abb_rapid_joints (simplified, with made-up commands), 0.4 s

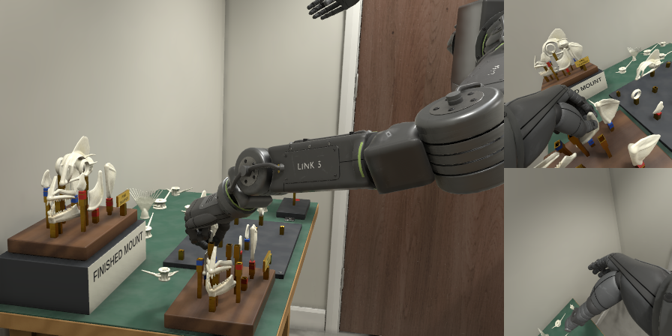R joints 43 132 -26 128 91 -37 119, 427 -404 497, 72 45 -53, 47 -88 -11, 81, tips 13 -10 103, 18 89 104, 3 90 105, -11 90 102, -24 88 86. L joints 47 66 -69 102 60 -28 44, 534 246 87, 5 -40 -92, -99 10 -10, 1, tips 14 -32 104, 21 -45 105, 5 -45 105, -9 -35 50, -18 -34 45. Torso joints 766. Base. Camera 306 1133 424, 17 -96 -22, -98 -19 3
T_ROB_R: MoveAbsJ [42.5,131.7,-25.7,128.3,90.8,-36.8,118.8], v10, fine, tool0;
T_ROB_R: g_MoveTo 80.6;
T_ROB_R: Set_thumb [12.5,-10.4,103.3];
T_ROB_R: Set_index [17.8,89.0,104.3];
T_ROB_R: Set_middle [3.3,89.6,105.3];
T_ROB_R: Set_ring [-10.6,89.9,102.2];
T_ROB_R: Set_little [-23.6,87.9,85.8];
T_ROB_L: MoveAbsJ [46.9,65.7,-69.4,102.3,59.9,-27.6,43.5], v10, fine, tool0;
T_ROB_L: g_MoveTo 0.5;
T_ROB_L: Set_thumb [13.6,-32.1,104.3];
T_ROB_L: Set_index [20.5,-45.3,105.2];
T_ROB_L: Set_middle [5.4,-45.2,105.4];
T_ROB_L: Set_ring [-8.5,-35.0,49.6];
T_ROB_L: Set_little [-17.6,-33.7,45.2];
Set_torso [765.9];
Set_base [0.0,0.0,0.0];

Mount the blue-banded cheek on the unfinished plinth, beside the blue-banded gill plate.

T_ROB_L: MoveAbsJ [46.9,65.7,-69.4,102.2,59.8,-27.6,43.6], v10, fine, tool0;
T_ROB_L: g_MoveTo 2.6;
T_ROB_L: Set_thumb [13.5,-30.7,104.5];
T_ROB_L: Set_index [20.4,-47.0,105.2];
T_ROB_L: Set_middle [5.4,-46.8,105.5];
T_ROB_L: Set_ring [-8.9,-34.4,50.1];
T_ROB_L: Set_little [-17.2,-33.7,45.2];
